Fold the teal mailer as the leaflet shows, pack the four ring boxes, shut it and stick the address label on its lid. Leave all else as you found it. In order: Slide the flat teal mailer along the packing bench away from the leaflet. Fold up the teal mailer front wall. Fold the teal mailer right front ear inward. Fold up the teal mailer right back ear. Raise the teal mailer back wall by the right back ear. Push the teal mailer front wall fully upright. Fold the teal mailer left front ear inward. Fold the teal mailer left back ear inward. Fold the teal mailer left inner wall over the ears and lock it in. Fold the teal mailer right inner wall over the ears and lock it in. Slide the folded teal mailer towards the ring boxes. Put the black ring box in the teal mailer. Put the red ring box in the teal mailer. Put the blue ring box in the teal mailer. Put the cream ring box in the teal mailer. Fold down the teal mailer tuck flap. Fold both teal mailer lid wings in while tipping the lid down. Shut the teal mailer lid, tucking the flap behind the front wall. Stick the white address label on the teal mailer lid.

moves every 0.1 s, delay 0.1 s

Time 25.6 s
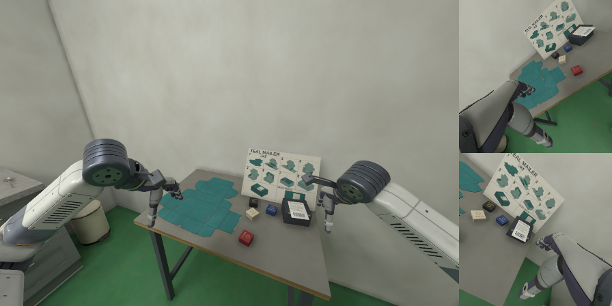C522 R583596349500600500535500594096t515488623i521606624m504606625r487607622l472604602e622583267 L458582342500600500465500406096t515512623i521394624m504394625r487393622l472396602e385583300 E520522

hold
B502500504
B506500515
B511500531
B517499546
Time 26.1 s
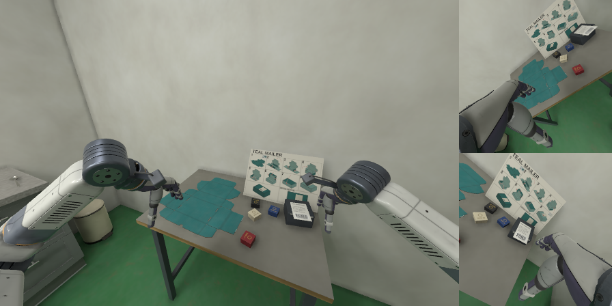C522 R583596349500600500535500594096t515488623i521606624m504606625r487607622l472604602e622583266 L458582342500600500465500406096t515512623i521394624m504394625r487393622l472396602e386583302 E520522

B521499559
B525498568
B527496575
B528494576
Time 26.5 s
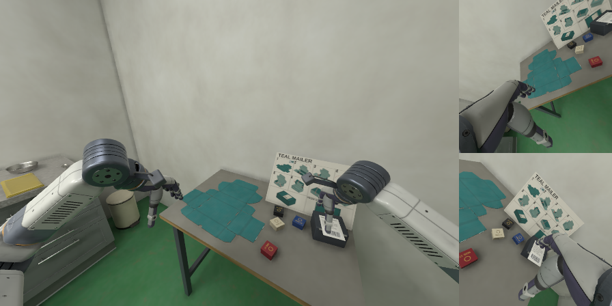C522 R583596349500600500535500594096t515488623i521606624m504606625r487607622l472604602e622583262 L458582342500600500465500406096t515512623i521394624m504394625r487393622l472396602e387583302 E520522

B527494574
B525493569
B521492561
B516493550
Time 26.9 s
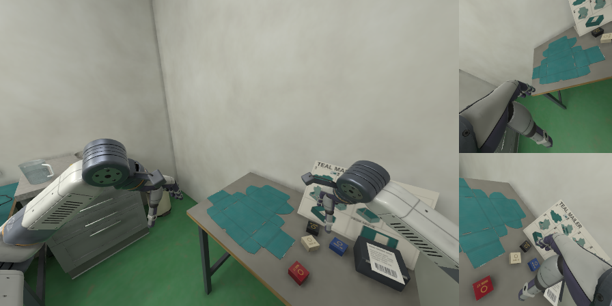C522 R583596349500600500535500594096t515488623i521606624m504606625r487607622l472604602e622583263 L458582342500600500465500406096t515512623i521394624m504394625r487393622l472396602e386583302 E520522

B511495535
B506497520
hold
hold
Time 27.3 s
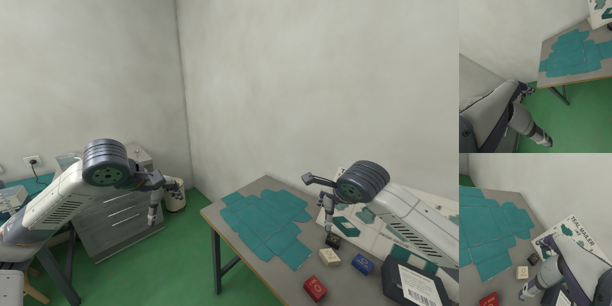C522 R583596349500600500535500594096t515488623i521606624m504606625r487607622l472604602e622583266 L458582342500600500465500406096t515512623i521394624m504394625r487393622l472396602e385583300 E520522

hold
R500502500 L500502500 B500500501
R500509501e500509500 L500509500e500509500
R500518500e500517500 L500518500e500518500
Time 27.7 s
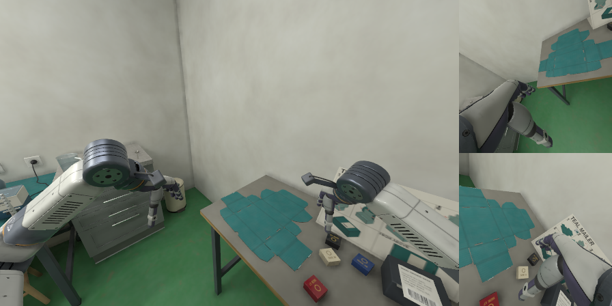C522 R583597349500600500535500594096t515488623i521606624m504606625r487607622l472604602e622583267 L458583342500600500465500406096t515512623i521394624m504394625r487393622l472396602e385583301 E520522

R500524500e500524500 L500524500e500524500
R500522500e500522501 L500522501e500523501
R500516500e500517501 L500516500e500517501
hold
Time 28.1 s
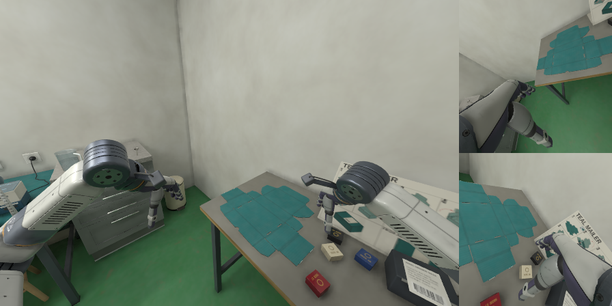C522 R582596349500600500535500594096t515488623i521606624m504606625r487607622l472604602e622582267 L458582342500600500465500406096t515512623i521394624m504394625r487393622l472396602e385582300 E520522

hold
hold
hold
hold
hold
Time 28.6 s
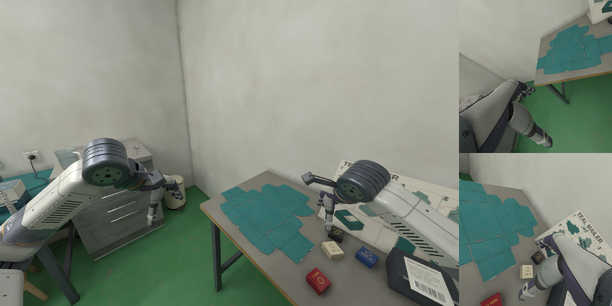C522 R583596349500600500535500594096t515488623i521606624m504606625r487607622l472604602e622582267 L458582342500600500465500406096t515512623i521394624m504394625r487393622l472396602e385583300 E520522

E492512
L500500500 E476538
E457566
E447582
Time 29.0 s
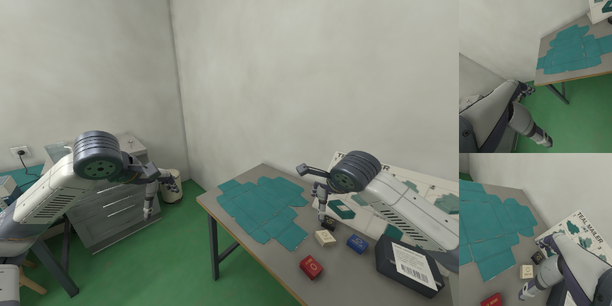C526 R577594353500600500531500595096t515488623i521606624m504606625r487607622l472604602e620581273 L453580340500600500469500405096t515512623i521394624m504394625r487393622l472396602e382581295 E518526

E451576
hold
hold
hold
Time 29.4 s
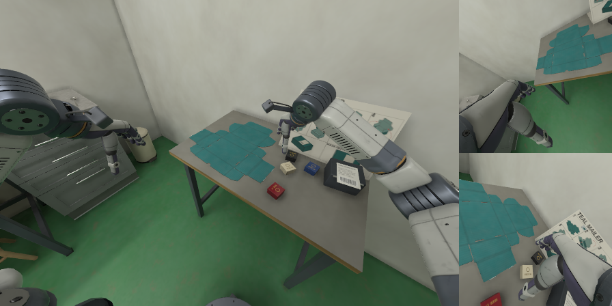C543 R553588365500600500513500599096t515488623i521606624m504606625r487607622l472604602e610575295 L433574330500600500487500401096t515512623i521394624m504394625r487393622l472396602e372575273 E507543

hold
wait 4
Ri499500500m500490500r500497501
Ri497500500m500466493r500476499l501488505
Ri495500500m501445471r501442481l504457504
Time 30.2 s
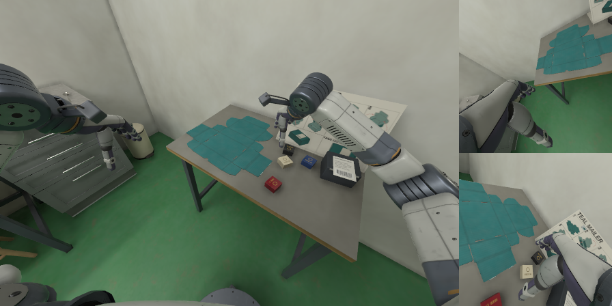C544 R551588366500600500512500599096t515488623i521606624m504604625r487606622l472604602e609575296 L432574329500600500488500401096t515512623i521394624m504394625r487393622l472396602e371575272 E506544

Ri495500500m502450457r502439455l507437481
Rm502472461r503461449l506449456
Rm501491479r502488463l503476457
Rm501498492l500498474
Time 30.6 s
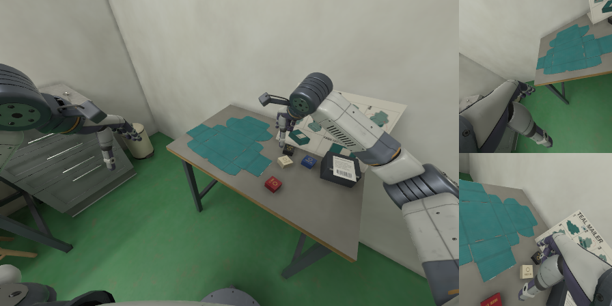C544 R551588366500600500512500599072t515488623i516605624m506545586r489541582l478541587e609575296 L432574329500600500488500401096t515512623i521394624m504394625r487393622l472396602e371575272 E506544

Rm500500494r500500495l500501494
Rl501500498
Rm500500497r500501499l501500498
hold
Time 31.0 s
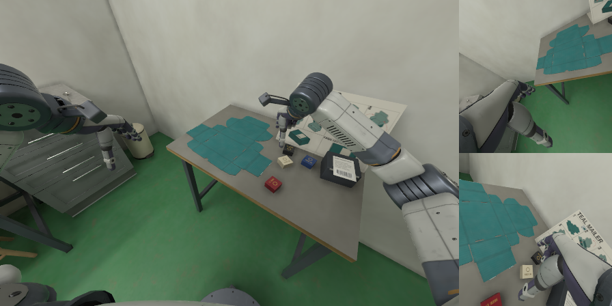C544 R551588366500600500512500599072t515488623i515605624m506544575r490540567l479538562e609575296 L432574329500600500488500401096t515512623i521394624m504394625r487393622l472396602e371575272 E506544

hold
R499505505501496499500t500502501i500498501 L502505511502501499500t500497501i500501500m500501500r500502500l500501501e497495495
R497511509502492499500t500505501i500495501 L504511522505502499500t500491502i500504501m500503500r500505500l500503502e498497495
R496518515502487498500 L506517535507502498500t500494502i500503501e503508502
R495521518503484498500t500506502i500490502l500500499 L508520542508503498500t500483504i500510503m500507501r500506500l500504502
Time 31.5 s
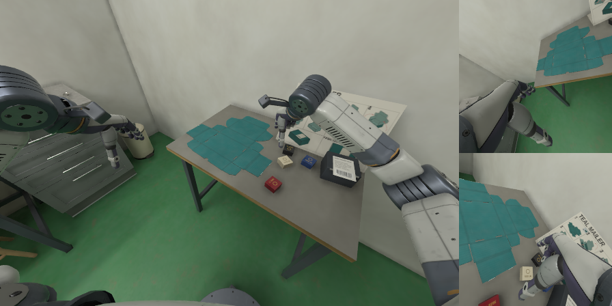C544 R551590368501600501507499600070t515489623i515603624m506544574r490540566l479539560e609576296 L433576333501600503487503401096t515509624i521396625m504395625r488395622l472397603e371574271 E506544

R494523520503482498500t500505501i500497501 L509523548509503498500t500499499i500504500m500505500
R494523520504482498500t500507502i500491502m500500499r500500499 L509523548510504498500t500497500i500503500m500501500r500504500l500503502
R495523519504482498500t500517503i500482502m500500497r500500497l500501498 L510523548511504498500t500489501i500505501m500501500
R495523519504482498500t500506499i500498499m500500501r499500500l500500501 L509522547511504497500t500502499i500502499m500504500r500505500
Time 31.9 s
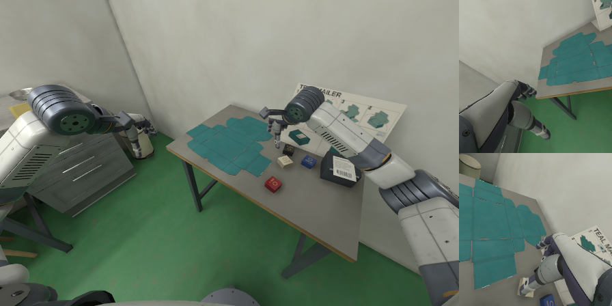C544 R549598375503600505484496599059t515496625i515596626m506544574r490540566l479539559e609579295 L436584350504599513483514402085t515502625i521403626m504401626r488401622l472401605e375582275 E506544

R494522519504482498500t500503498m500500501r500500501l500500501 L509523547510503497500r500505500l501504502
R494523519504482498500i500506497 L509523548510503498500t500504497i500504498m500509499r500505500l500505502
R494523519503482498500t500500496i500499497 L509523548510503498500t500501499i500503500m500504500r500505500
R495523519503482498500t500502495i500495495 L509522548511503498500t500496500i500505500m500505500r500505500l500504501
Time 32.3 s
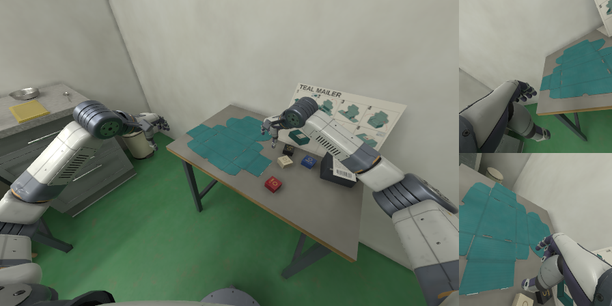C544 R547607383504599511461492592049t515504625i515592625m506544574r490540566l479539560e607582295 L440592369508596526479527406080t515501625i521407625m504405625r488407622l472406607e382592280 E506544

R495522520504482498500t500504492i500494492 L509523548511503497500t500495500i500505500m500505500r500505500l500503501
R495523519504482498500t500503493i500495492 L509524548511504498500t500490500r500505500l500505501
R495523520504482498500t500506491i500496492 L508523548510504498500t500496500i500505500m500505500r500505500
R494523519504482498500t500506491i500496492 L508523548510503498500t500496500i500506500m500505500r500505500l500506500
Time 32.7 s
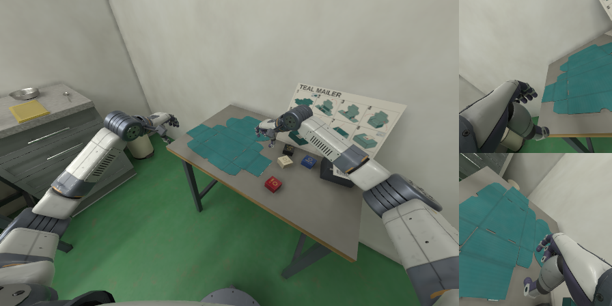C544 R545616390504599516440490579041t516508617i515584617m506544574r490540566l479539560e603585297 L444601388513592538476540411067t515495625i521413625m504412625r488413621l472411609e390600285 E506544

R495519516503485498500t500506492i500496493 L509523548510503497500t500497500m500505500r500505500
R497514511502489499500t500506499i501494499m500500499r500500499l500500499 L509523548510503497500t500491500i500505500m500505500r500505500l500504500
R499507506t500501498i500499498m500500501r499500500l501500500 L509523548511503497500t500496500i500505500m500505500r500505500l500504500
R500502502501498500500m500500501 L508521546510503498500t500496500i500505500m500505500r500505500l500505500
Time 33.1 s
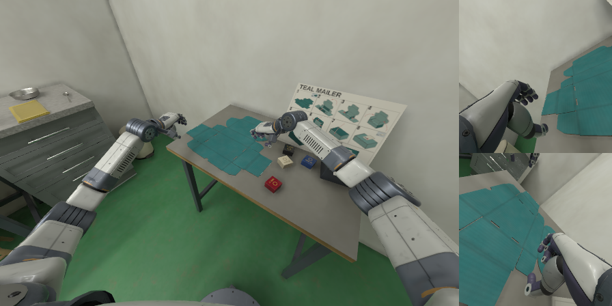C544 R543623397502598520425489565031t516515608i516579609m506544574r490540566l479539560e596586300 L447610407518586548473551418056t515489625i521419625m504418625r488419622l472417609e400604292 E506544

Rm500500501 L507518539509503498500t500496500m500505500
L505513530507502498500i500502500
Rr501500500 L502507516t500494499i500503500
Lt501488498i500507499m500504499
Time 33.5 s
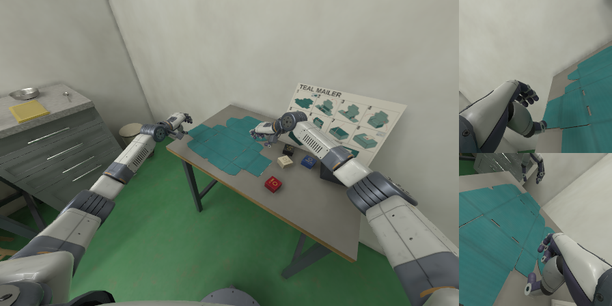C544 R543624397502598521424488564031t516515607i516579608m506544575r489540566l479539560e596586300 L450617422522580556472560425045t515484625i521424625m504424625r488424622l472422609e408603300 E506544

L499500501t499500500i501500500m499500500
R500500500 L500500500t500503500i500498500m500499500
hold
Lt500503500
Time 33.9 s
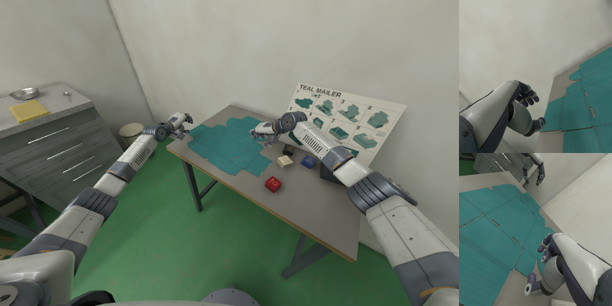C544 R543624397502598521424488564031t516515607i516579608m506544575r490540566l479539560e596586300 L451618424522579557472562426039t515480624i521426625m504425625r488424622l472422609e409603301 E506544

hold
L501500500
hold
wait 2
R498509500 L500508500
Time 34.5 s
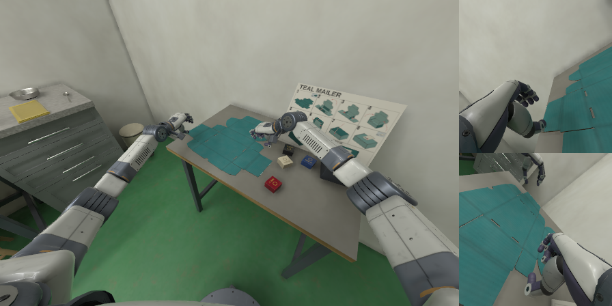C544 R543624397502598521424488564031t516515607i516579608m506544575r491540566l479539560e596586300 L451618424522579557472562426043t515482624i521425625m504424625r488424622l472422609e409603301 E506544

R497518500 L501517500
R495528500 L501527500
R495530501500499500500 L501529501
R495529500 L502525500
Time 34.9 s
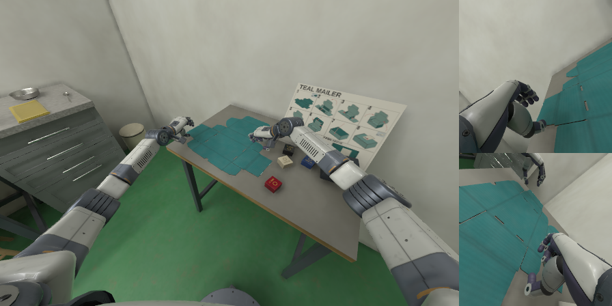C544 R542631398502598521424488564031t516515607i516579608m506544575r491540566l479539560e594589300 L451624424522579557472562426043t515482624i521425625m504424625r488424622l472422609e410604300 E506544

R496522500 L504518500
R495513500e496502500 L507509500
R493507500 L509505501
R493507500t501500500 L508504502
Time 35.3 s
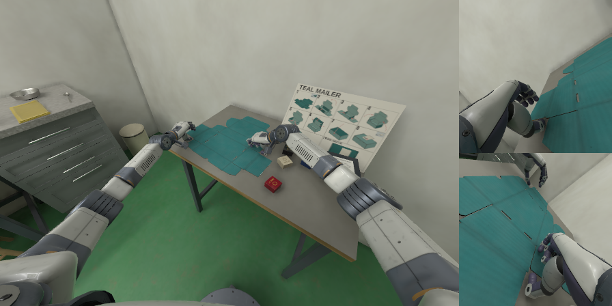C544 R540637398502598521423488563031t514515607i516579608m506544575r491540566l479539560e591592300 L453630424522579558472562427041t514480624i521425625m504424625r488424622l472422609e412606301 E506544

Rt502500500
Rt503500500 Lt502504501
hold
Rt504500500 Lt502505501
R497506501 L501504502
R495504500t504500500 L502504501t503506501
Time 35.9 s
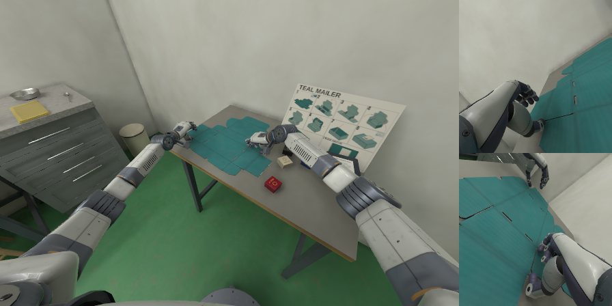C544 R539637398502598521423488563030t514516607i516579608m506544575r491540566l479539560e591592301 L454630425522579558472562427040t514480624i521425625m504424625r488424622l472422609e413606301 E506544

R494504499t504499501 L502504498500499500500t503506501
R495504496500499500500 L501505494t503506501
R495504492500498500500t504499500 L499504486499498500500t503507501
R495504487500497501500t505499500 L496504479499497500500t505509501
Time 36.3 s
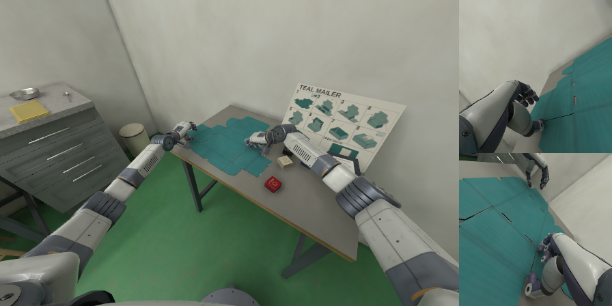C544 R538637397503598521423489563031t514516607i516579608m506544575r491540566l479539560e591591300 L454630424522578558473562427039t513479624i521425625m504424625r488424622l472422609e413608300 E506544

R494504485500496501500 L494504474499496500500
R493504485500496501500t506499500 L494504473499495500500t506510501
R493504487500496500500 L494504476499496500500t506511501
R494504489499497500500 L496504480499497499500t506511501
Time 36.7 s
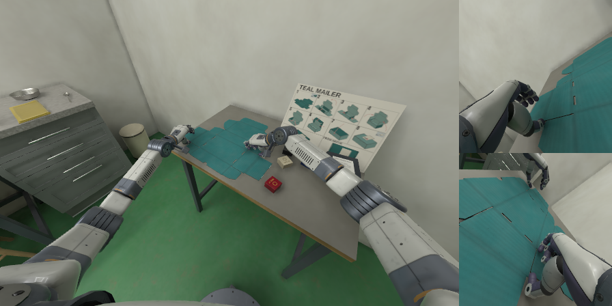C544 R536637393501598521420488559031t515515607i516579608m506544575r491540566l479539560e594593298 L452630415519579559476562425040t513479624i521425625m504424625r488424622l472422609e412615291 E506544

R495505492t505500500 L497504487499498499500t507511501
R497505495 Lt507511501
R497504497500500501500 L501505498t507511501
Lt507512501
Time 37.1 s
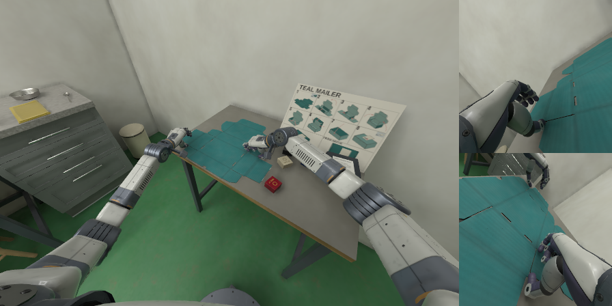C544 R535637390501598521418489557031t516515607i516579608m506544575r491540566l479539560e595594297 L450630410517578560478562425041t514480624i521425625m504424625r488424622l472422609e411619286 E506544

hold
hold
L502505499t508513500 B492505500
B479512500
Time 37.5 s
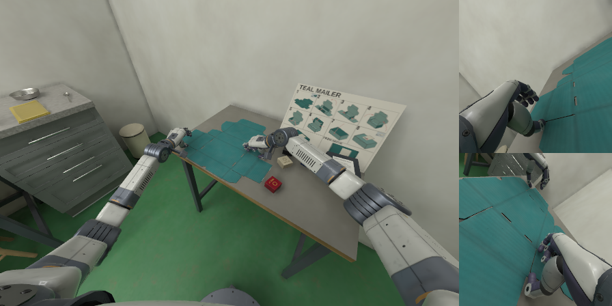C544 R535637390501598521418488556031t516515607i516579608m506544575r491540566l479539560e595594297 L450630410517578560478562425041t514480624i521425625m504424625r488424622l472422609e411619286 E506544

B464520500
Rt507500500 Lt507515501 B457524500
B457524500
R496505500 Lt506513501 B465520500
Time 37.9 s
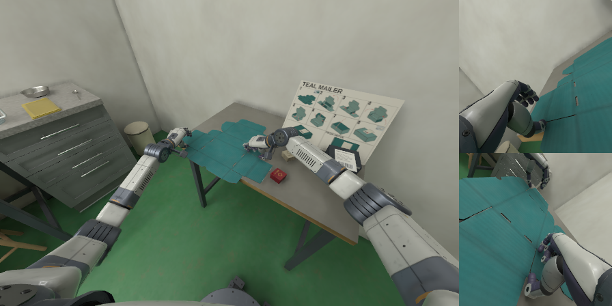C544 R536637390501598521418489556032t517515607i516579608m506544575r491540566l479539560e597594300 L450629410517578560478562425044t516483624i521425625m504424625r488424622l472422609e413619288 E506544

Rt504501499 Lt506507500 B477513500
Lt506501500
Lt502498500
Rt501499500 Lt500496500
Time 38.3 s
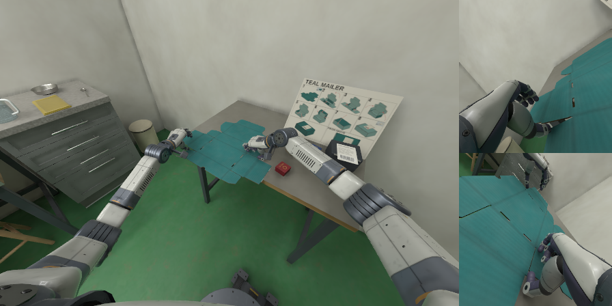C544 R535637390501598521418488556030t519516607i516579608m506544575r491540566l479539560e596594297 L451630410517579559479562424053t521493625i521425625m504424625r488424622l472422609e412620286 E506544

Lt498494500
Rt499499500 Lt498493500
Rt498499500 Lt498493500
Rt497499500 Lt497494499
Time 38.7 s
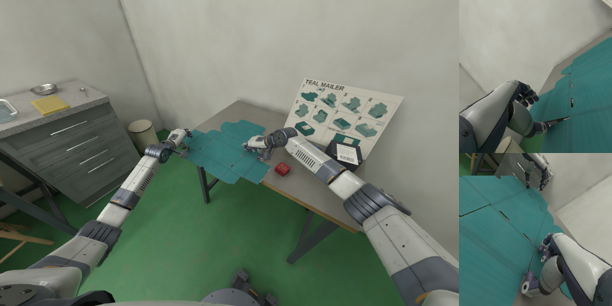C544 R535637390501598521418488557031t521516607i516579608m506544575r491540566l479539560e596594297 L451630409517579559479561424048t518487625i521425625m504424625r488424622l472422609e412620286 E506544

Rt496499500 Lt497494499
Rt495499500
Rt495499500
Rt495499500 Lt499499500
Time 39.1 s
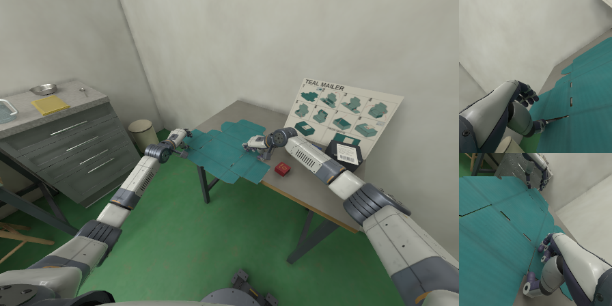C544 R535637390501598521419488557031t518516607i516579608m506544575r491540566l479539560e595594297 L450631409517579559479561424041t515481624i521425625m504424625r488424622l472422609e412620286 E506544

R500501501500500500500
R498502499500501500500 L499501502500501500500
R495504497500502501500 L496502503500502501500
L494501503t500501500
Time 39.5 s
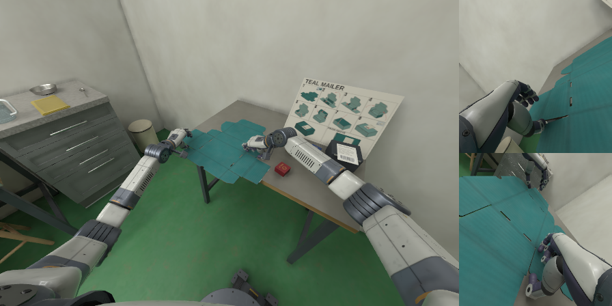C544 R534637389501598521419489558031t513515607i516579608m506544575r491540566l479539560e595594297 L450631409518579559478561424041t515480624i521425625m504424625r488424622l472422609e412619285 E506544

R498504501500500500500t502500500 L497501502t500501501
R501504505500498500500t504500500 L500501502500499500500t500502500
R502504507t504500500 L502502502500498500500
R502505506t503500500 L502502502t500502500
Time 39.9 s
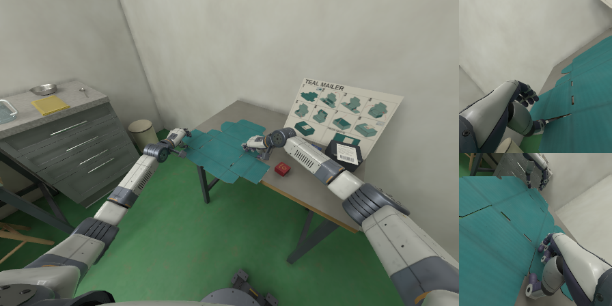C544 R534637390501598521419488557031t514515607i516579608m506544575r491540566l479539560e595594297 L449631410517579559477561424042t515481624i521425625m504424625r488424622l472422609e410618286 E506544

R501505504500499500500
hold
hold
Lt501501500
Rt499501500
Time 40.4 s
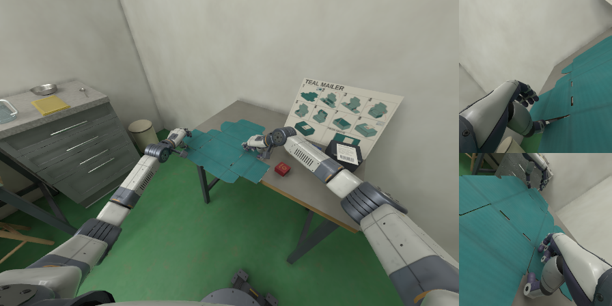C544 R534637391501598521418489556031t517515607i516579608m506544575r491540566l479539560e594594298 L449631410517579559478561424043t515482624i521425625m504424625r488424622l472422609e412619286 E506544

hold
L500503502
Rt498501500
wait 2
R497505498500501501500t498500500 L498501502500501500500
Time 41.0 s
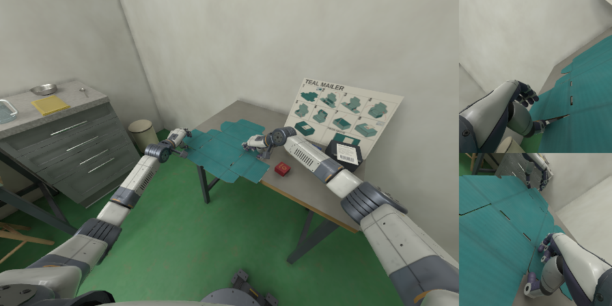C544 R534637391501598521418489556031t516516607i516579608m506544575r491540566l479539560e594594298 L449631411517579559478561424043t515483624i521425625m504424625r488424622l472422609e412619286 E506544

R494505495500502501500 L496501503500502500500
R495505497
R498504502500500500500 L498502502
R501504505500499500500t503499500 L501502501500499500500
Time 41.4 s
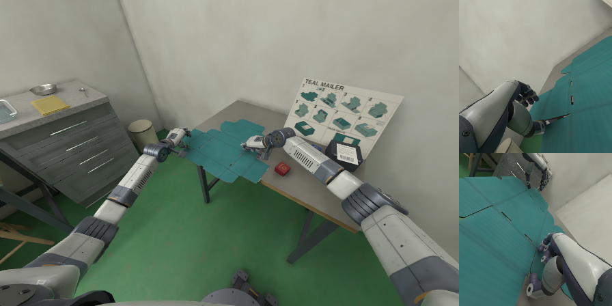C544 R533637390501598521419488558030t512516607i516579608m506544575r491540566l479539560e594594297 L448631411518579559477561425043t515483624i521425625m504424625r488424622l472422609e409617287 E506544

R501504506500498501500t503499500 L501502501500498500500t500500501
Rt503500500
hold
R500505502500500500500
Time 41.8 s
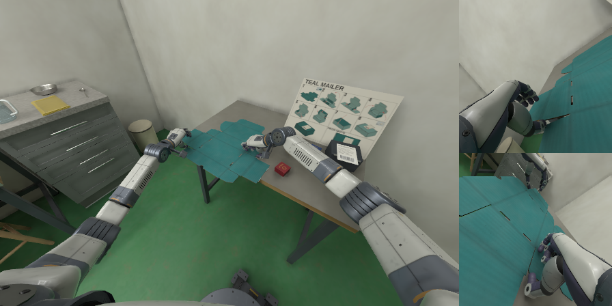C544 R533637391500598521418488556031t516515607i516579608m506544575r491540566l479539560e593594298 L449631411517579559478562424043t515482625i521425625m504424625r488424622l472422609e411618287 E506544

hold
hold
R502498501t499500500 L498494497t501501499
R501492502 L495487492
R490490504498500499500 L492481488t500501499
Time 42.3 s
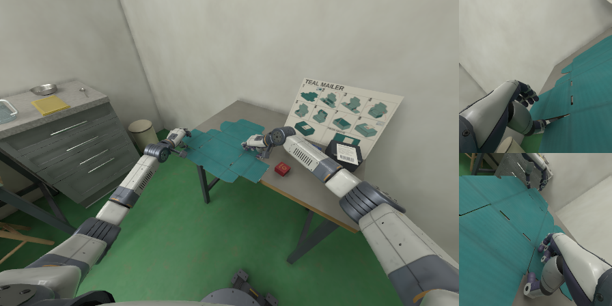C544 R534637391501598521418489556031t517515607i516579608m506544575r491540566l479539560e593593298 L449631411517579559478561424042t515482625i521425625m504424625r488424622l472422609e411618286 E506544

R474491504497500498500t499500500 L494481484500501500500
R459496504495501496500 L502487475500505499500t499500500
R454500505495501495500 L512496466501510499500
R457503505495501495500 L519502458501514499500
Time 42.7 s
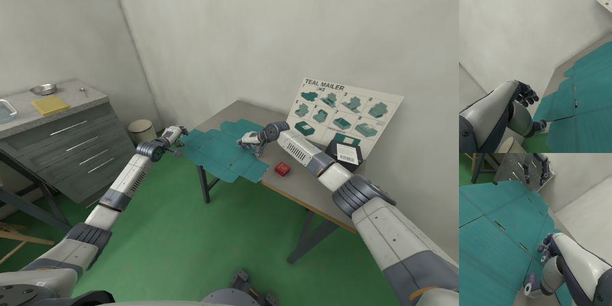C544 R526634392503598517418493557031t516515607i516579608m506544575r491540566l479539560e587591302 L447624404518579559477562425043t515483624i521425625m504424625r488424622l472422609e406618282 E506544

R466506504496501496500 L521502456501516499500
R480511502 L522502456501516499500
R492516501 L522503457501515499500
R500519500 L521507464501512499500
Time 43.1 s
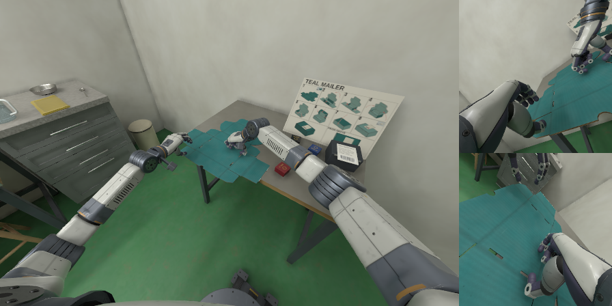C544 R512636394508599511419500558031t516515607i516579608m506544575r491540566l479539560e572588307 L455624388530578556463563432043t515483624i521425625m504424625r488424622l472422609e394613272 E506544

R502521500 L519511471501510499500
R501522500 L517520483
Ri500500501 L514525492
L512524498
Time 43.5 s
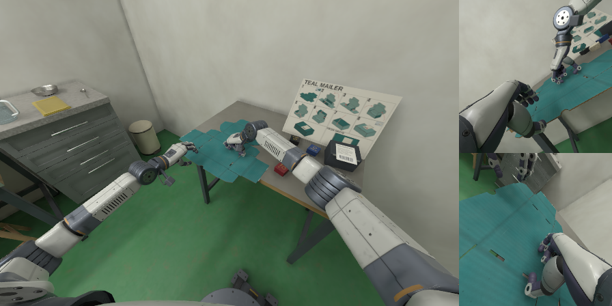C543 R512638396508599513419499559030t515516607i516579607m506544575r491540566l479539560e570589309 L462628376537576553455565438043t515483624i521425625m504424625r488424622l472422609e388610269 E506544

Rt501499501 L509518501
L508511507
Ri500500502 L509506514
L510502518
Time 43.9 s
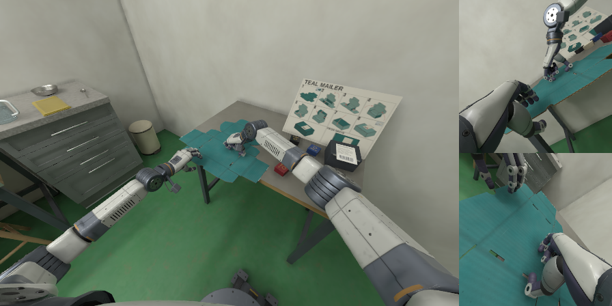C544 R512638395508599512419500559030t515516607i516579607m506544575r491540566l479539560e570588309 L466634375538576553455565438043t515483624i521425625m504424625r488424622l472422609e391614268 E506544

Rt501499501 L510501518498500501500
L508495515496500502500
Ri500500502 L506487513493500504500
L506479513490500507500t500498500
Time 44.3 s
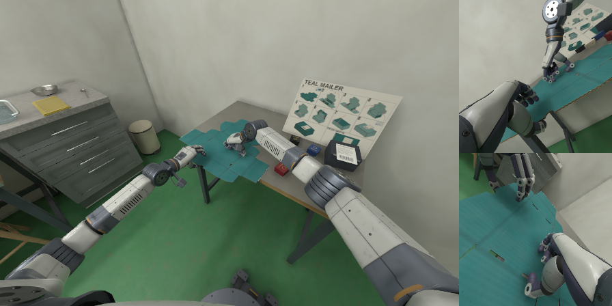C544 R512638395508599512419500559030t515516607i516578607m506544575r491540566l479539560e570588308 L470633380537578551455563437045t515484624i521425625m504424625r488424622l472422609e396616273 E506544

Rt502499501 L508476515487500509500t500495500
Ri500501503 L512476520486500511500t501493500
L515480523484500511500t501491500
L518486526483500512500t501490500
